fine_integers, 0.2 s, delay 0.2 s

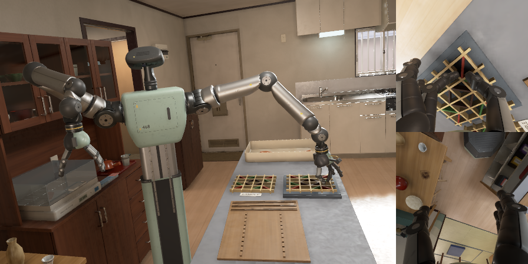R 445 -326 357, 0 0 -100, 0 100 0, 126, tips 0 -75 145, 23 74 147, 0 74 147, -23 74 147. L 350 764 74, -2 13 -99, 26 -96 -13, 10, tips 0 15 144, 23 -83 142, 0 -13 146, -23 -83 143. Base. Camera 1659 -128 687, -96 20 -20, 23 97 -11
44510,-32568,35667,2,-31391,11,12610,0,-7530,14509,2303,7362,14674,0,7362,14674,-2303,7362,14674,35032,76434,7396,-29858,-4009,49,1028,0,1522,14430,2303,-8286,14246,0,-1275,14601,-2303,-8333,14299,0,0,0

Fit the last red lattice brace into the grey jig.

44448,-32628,35668,12,-31409,-15,12610,0,-7528,14510,2303,7360,14675,0,7360,14675,-2303,7360,14675,29788,71789,13737,-29867,-4028,100,4116,0,3198,14496,2303,-10043,13044,0,-2988,14681,-2303,-9721,13381,-2,-3,-2
